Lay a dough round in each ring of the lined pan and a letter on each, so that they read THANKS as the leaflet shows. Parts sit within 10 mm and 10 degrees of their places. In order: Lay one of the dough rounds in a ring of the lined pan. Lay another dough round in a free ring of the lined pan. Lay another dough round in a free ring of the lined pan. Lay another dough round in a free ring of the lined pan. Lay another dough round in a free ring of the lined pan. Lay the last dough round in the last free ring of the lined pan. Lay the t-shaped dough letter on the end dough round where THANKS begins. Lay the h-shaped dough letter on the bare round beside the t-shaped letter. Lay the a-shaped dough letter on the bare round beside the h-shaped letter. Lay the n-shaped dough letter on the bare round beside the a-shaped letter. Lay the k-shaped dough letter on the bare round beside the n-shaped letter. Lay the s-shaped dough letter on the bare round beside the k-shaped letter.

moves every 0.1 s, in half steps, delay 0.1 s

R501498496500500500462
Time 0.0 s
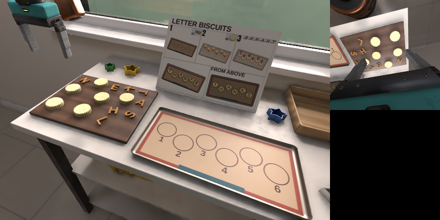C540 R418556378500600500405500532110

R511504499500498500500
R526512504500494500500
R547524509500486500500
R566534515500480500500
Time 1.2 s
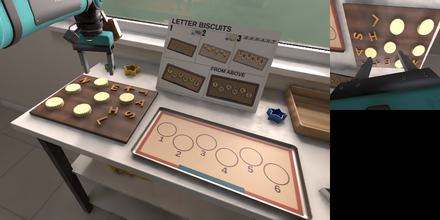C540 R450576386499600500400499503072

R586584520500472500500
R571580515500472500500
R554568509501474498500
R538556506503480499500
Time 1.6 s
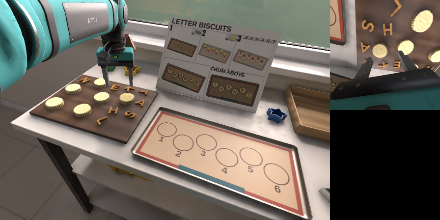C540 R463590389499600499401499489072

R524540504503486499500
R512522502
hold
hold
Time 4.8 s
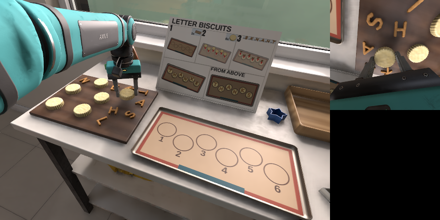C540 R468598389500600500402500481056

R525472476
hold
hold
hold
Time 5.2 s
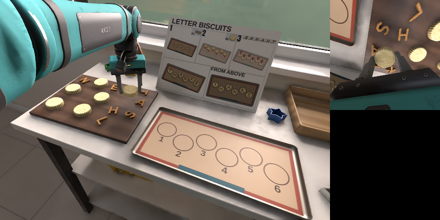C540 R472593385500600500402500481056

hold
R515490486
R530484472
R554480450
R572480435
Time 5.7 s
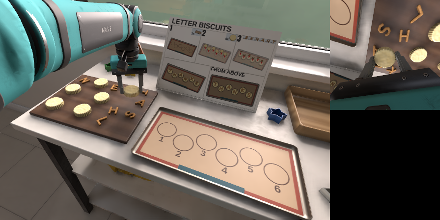C540 R474592384500600500402500481056

R587484421
R599490410498500499500
R605502406
R605512406
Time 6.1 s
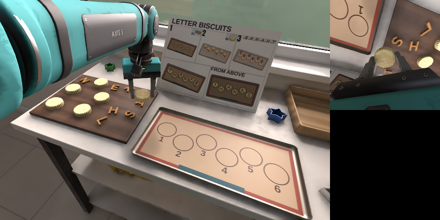C540 R484590375499600500402500481056

R593526415
R578538429
R555544447
R537544464
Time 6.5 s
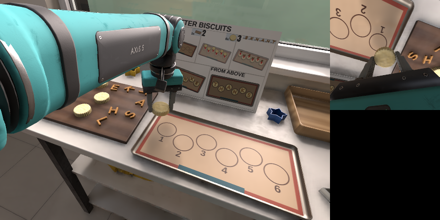C540 R501593360499600500402499481056

R519530479
hold
hold
hold
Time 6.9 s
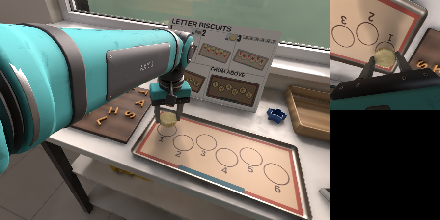C540 R506599355500600499402500481056

hold
R498522499
R500544500
R500554500
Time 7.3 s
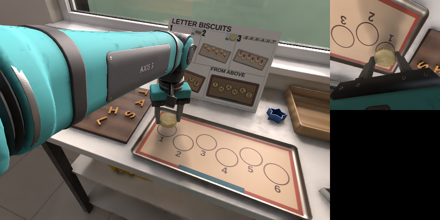C540 R506600355500600499402500481056

R500546500502500501514
R498528499502500501513
hold
hold
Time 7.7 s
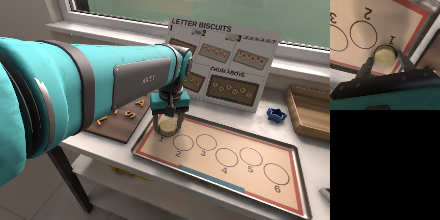C540 R506608355500600500402500481069

hold
hold
R499478497
R496454499
R483426507
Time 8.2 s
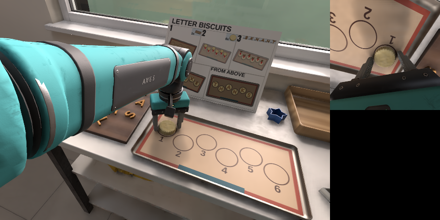C540 R506607356500600500402500481069

R465412516500502500500
R436416534500504500500
R409428548500506500500
R388450560500508500500
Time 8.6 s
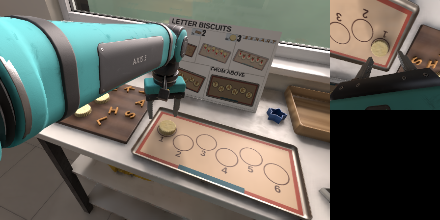C540 R500594359500600500402500482069

R375468566500510500500
R370484569500510500500
R368492570500510500500
R366498570499510502500
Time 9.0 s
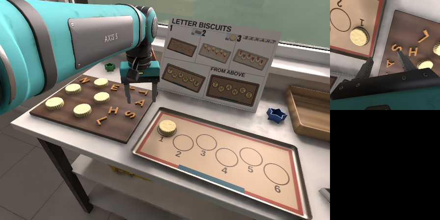C540 R482589369500600500401500487069

R368502570501510503500
R368506568501510503500
R373512568502508501500
R383518561502508501500
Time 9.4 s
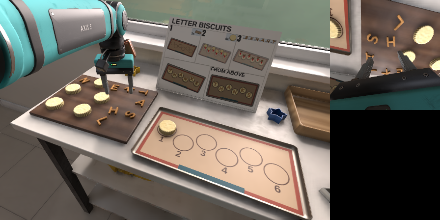C540 R461590380500600500400500492069

R398526553499508502500
R422532540499508502500
R444532528499508502500
R468524515
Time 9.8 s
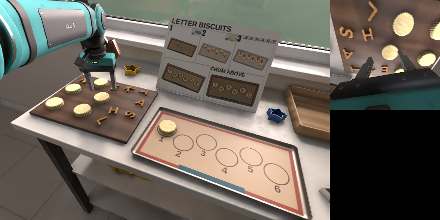C540 R446594389500600499400500496069

hold
hold
R500500500502500501500
hold
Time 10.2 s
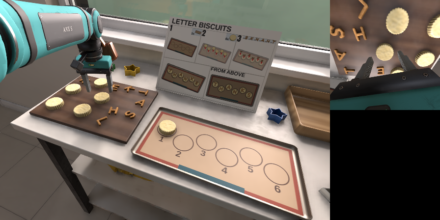C540 R443597390500600500400500498069

hold
R501520496
R501542496
R501552496
R503546499
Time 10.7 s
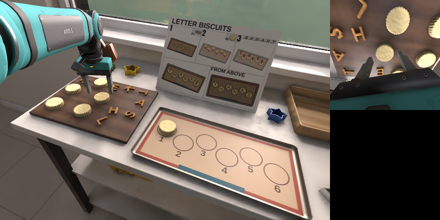C540 R443599390500600500400500498069

R501528498
hold
hold
R501498496500500500484
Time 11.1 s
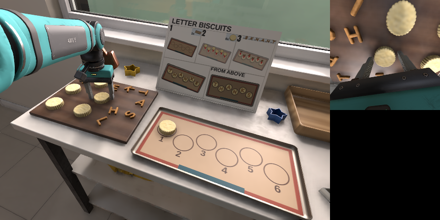C540 R443605391500600500400500498069

hold
hold
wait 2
R501498498500500500496
hold
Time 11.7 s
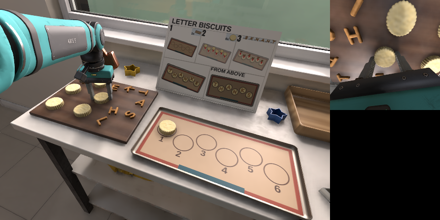C540 R443605390500600500400500498056

hold
R501478498
R503458497
R514438490
R527430482
R537438476500502500500
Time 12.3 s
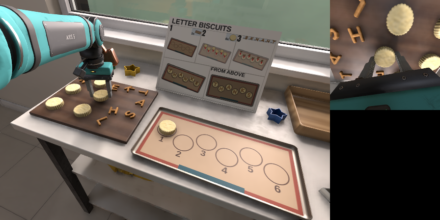C540 R443601390500600500400500498056

R538454475
R527472482500502500500
R516484489
hold
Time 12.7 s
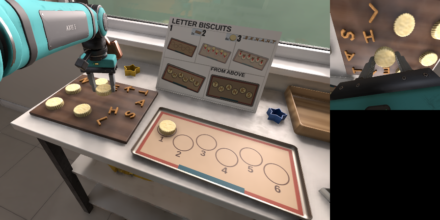C540 R448594387500600500400500499056

hold
hold
hold
R517490487
R536484474500502500500
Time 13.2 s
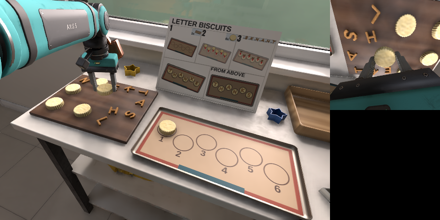C540 R449593386500600500400500499056

R564480458500504500500
R586482444500506500500
R605486431500508500500
R618490423500508500500
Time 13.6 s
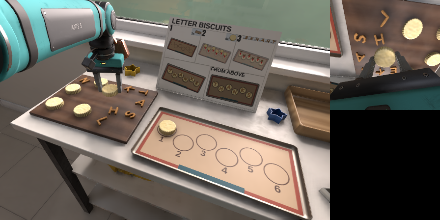C540 R457590382500600500400500501056

R624492418500508500500
R627496415501508498500
R629496416
R629498416499506497500
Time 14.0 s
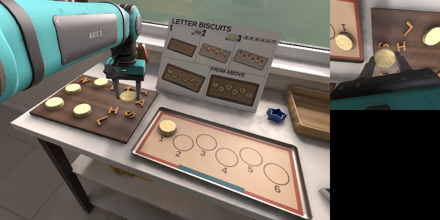C540 R475589370499600500400499505056

R629500416499508497500
R628504418499508497500
R623510420501508498500
R617516425501508498500
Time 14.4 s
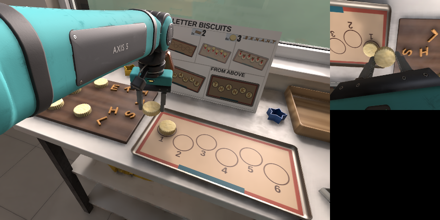C540 R495590357499600500400499509056

R605528431
R591538439499506497500
R570550453498506499500
R549558466498506499500
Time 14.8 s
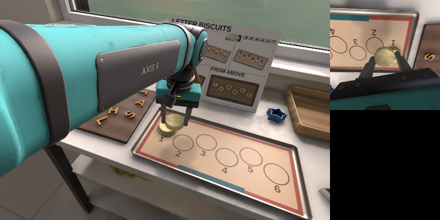C540 R512594346499600501401499513056

R527560482
R512558489
R504548495
R501538498501500498514
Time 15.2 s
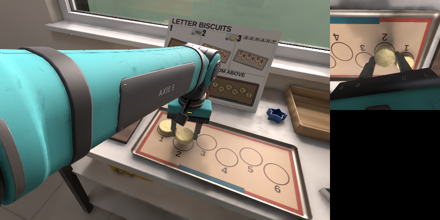C540 R519603342499600500401499515056

R498522499501500498513
R498510499
hold
hold
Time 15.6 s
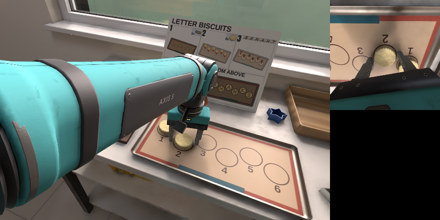C540 R519608342500600500401500515069

hold
R499478497
R496456499
R484428503
R465414510500502500500
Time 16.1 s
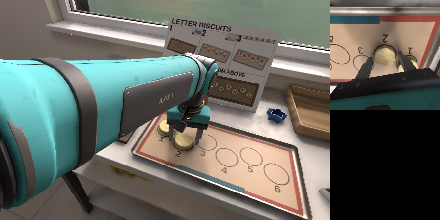C540 R519606342500600500401500515069

R434416522500504500500
R403428531500506500500
R380448539500506500500
R369466541499506502500
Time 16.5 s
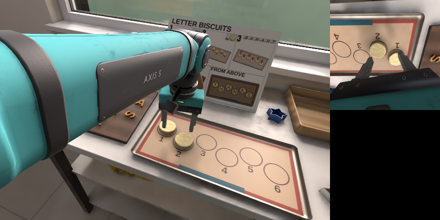C540 R511594344500600500401500517069

R364480544501508503500
R362490543501508503500
R359496544501508503500
R359498544500508500500
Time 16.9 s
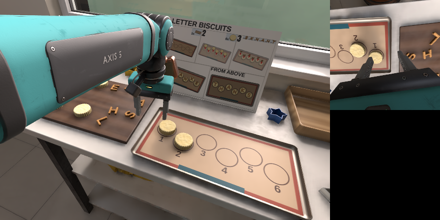C540 R490589351500600500402500521069

R359500544499508502500
R359500544
R359500544501506503500
R359502544502508501500
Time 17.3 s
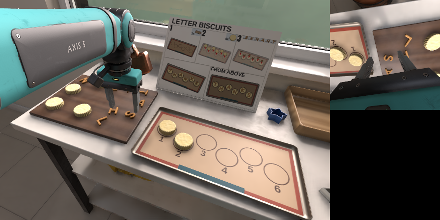C540 R469589359500600499403501525069

R361508545502508501500
R364514544501508503500
R378520538499508502500
R395524533
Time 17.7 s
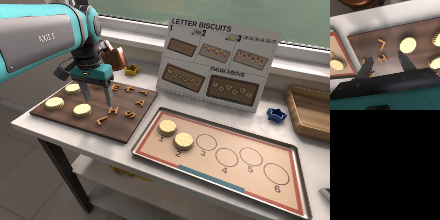C540 R447590366501600500404501528069

R419530524499506502500
R442532517501504503500
R468524508501504503500
hold
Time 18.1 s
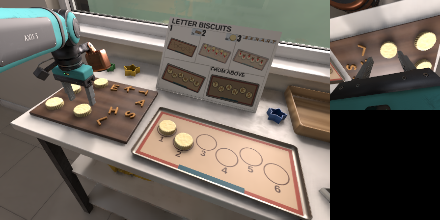C540 R433595371500600500405501531069

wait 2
R501498498
hold
R501502498
R501520498
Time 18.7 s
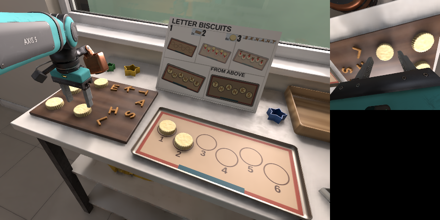C540 R431597371500600500405500532069

R499542497
R499550497
R499546497
R501528498
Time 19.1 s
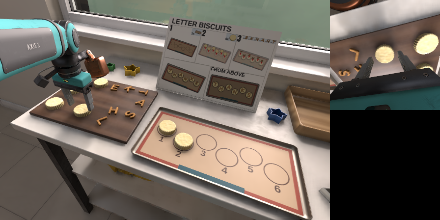C540 R431602371500600500405500532069

hold
hold
R501498498500500500484
hold
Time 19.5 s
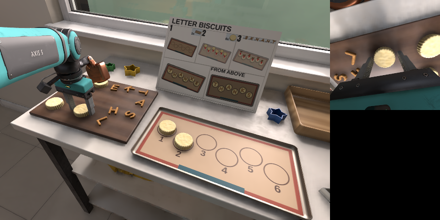C540 R431606371500600500405500532069

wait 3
R501498498500500500496
hold
hold
R503478499
R505458497
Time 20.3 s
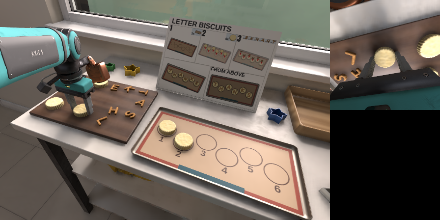C540 R431605371500600500405500532056

R517436493
R529430488
R540438488502502501500
R542452486
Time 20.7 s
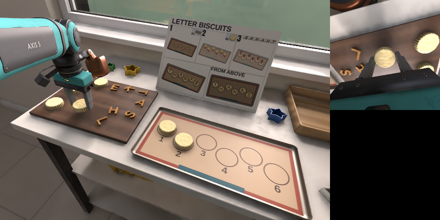C540 R432600371500600500405500532056

R533472490
R519484494501502498500
hold
hold
